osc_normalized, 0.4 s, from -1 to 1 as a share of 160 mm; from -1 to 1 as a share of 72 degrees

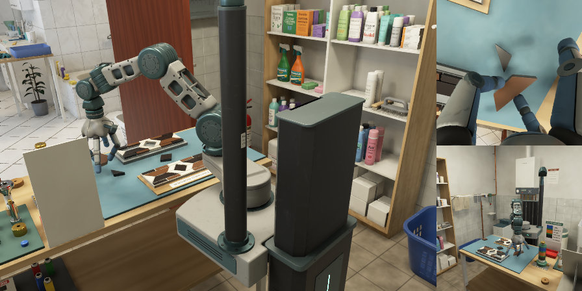R 625 168 922, 0 0 -100, 56 83 0, 29, tips 0 -24 158, 109 0 149, 0 24 157, -108 0 150. Base. Camera -563 653 1510, 68 -60 -42, -67 -74 -3

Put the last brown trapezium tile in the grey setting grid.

[0.260, -0.522, 0.002, -0.007, -0.001, -0.471, 0.82, 0.000, 0.000, 0.000, 0.000, 0.000, 0.000, 0.000, 0.000, 0.000, 0.000, 0.000, 0.000, 0.000, 0.000, 0.000]
